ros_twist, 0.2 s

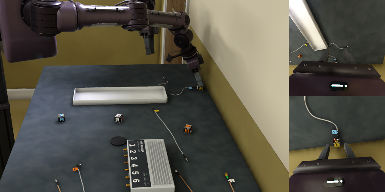R 725 -157 44, 35 -17 -92, 44 90 0, 47. L 577 24 141, -3 -29 -96, 71 67 -22, 45. Base. Camera -206 -1400 734, 42 79 -45, 89 -46 2

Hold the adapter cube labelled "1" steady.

right_twist: {linear: {x: 0.025, y: -0.003, z: -0.089}, angular: {x: -0.01, y: -0.01, z: -0.01}}
right_gripper: {position: 0.037}
left_twist: {linear: {x: -0.002, y: -0.002, z: 0.000}, angular: {x: 0.00, y: 0.00, z: 0.00}}
left_gripper: {position: 0.045}
cmd_vel: {linear: {x: 0.000, y: 0.000}, angular: {z: 0.00}}
